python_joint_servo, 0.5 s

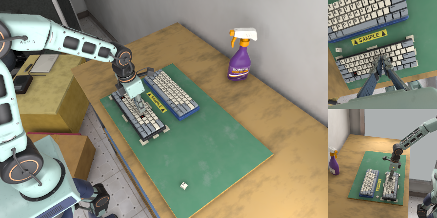R joints -9 14 2 120 -3 40 15, 450 77 1038, 11 0 -99, -2 -100 0, 6. Torso joints 419. Base. Camera 243 -511 1754, 30 56 -77, 83 -55 -8
arm.servo_j([-0.163, 0.249, 0.035, 2.091, -0.049, 0.695, 0.254])
arm.gripper.move(0.006)
torso.move(0.419)
base.move(0.000, 0.000, 0.000)

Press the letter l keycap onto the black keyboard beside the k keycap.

arm.servo_j([-0.329, 0.479, 0.040, 1.711, -0.013, 0.946, 0.616])
arm.gripper.move(0.030)
